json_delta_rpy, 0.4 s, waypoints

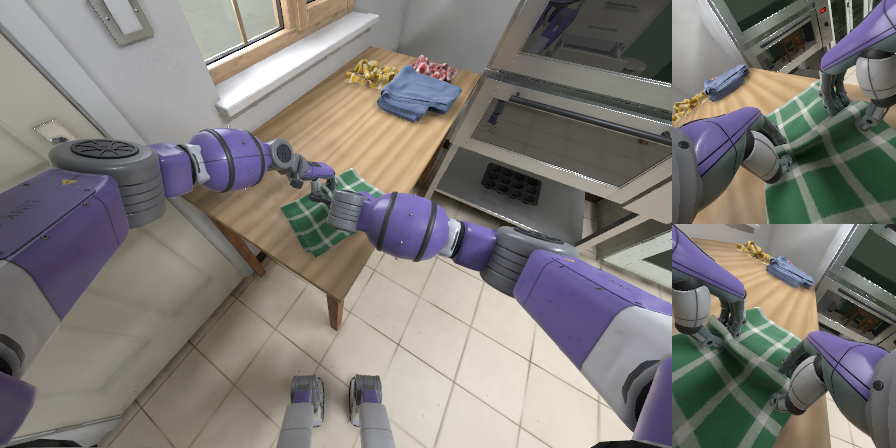R 498 -54 817, 11 10 -99, 79 -61 3, 33, tips 15 23 124, 21 71 126, 4 71 125, -12 72 121. L 582 31 815, -8 -11 -99, -62 78 -4, 3, tips 17 -44 119, 21 -60 123, 4 -64 123, -12 -66 121. Base. Head 0 57. Camera 132 0 1352, 54 0 -84, 0 -100 0

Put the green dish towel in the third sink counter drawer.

{"right": {"position": {"x": 0.1, "y": -0.1, "z": -1.4}, "rotation": {"roll": -0.5, "pitch": -0.5, "yaw": 0.0}, "grip": 0.00, "thumb": {"thumb_x": 2.2, "thumb_y": 32.2, "thumb_z": -10.0}, "index": {"index_x": 0.0, "index_y": -18.0, "index_z": -5.0}, "middle": {"middle_x": 0.1, "middle_y": -10.0, "middle_z": -2.3}, "ring": {"ring_x": 0.0, "ring_y": -7.9, "ring_z": 0.0}}, "left": {"position": {"x": 0.0, "y": 1.0, "z": -2.0}, "grip": 0.18, "thumb": {"thumb_x": -1.6, "thumb_y": 14.0, "thumb_z": 4.8}, "index": {"index_x": 0.0, "index_y": -4.2, "index_z": 1.5}, "middle": {"middle_x": 0.0, "middle_y": -0.3, "middle_z": 1.2}, "ring": {"ring_x": -0.6, "ring_y": 1.0, "ring_z": 0.0}}, "base": {"forward": 0.0, "left": -0.2, "turn_left": 0.0}, "head": {"pan": 0.0, "tilt": -0.2}}
